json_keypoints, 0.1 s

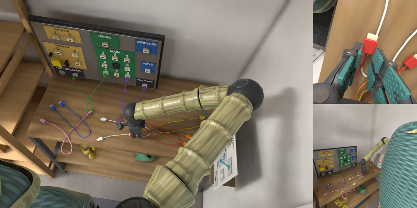R 529 -306 814, -2 -9 -100, 98 -21 0, 21. Camera 33 -214 1954, 49 -17 -85, -21 -98 8
{"arm": {"points": [531.2, -294.4, 933.7, 509.3, -301.4, 814.2, 549.1, -310.1, 814.3]}}

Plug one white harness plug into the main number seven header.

{"arm": {"points": [506.4, -287.3, 929.5, 496.2, -298.3, 810.1, 516.4, -299.1, 810.1]}}
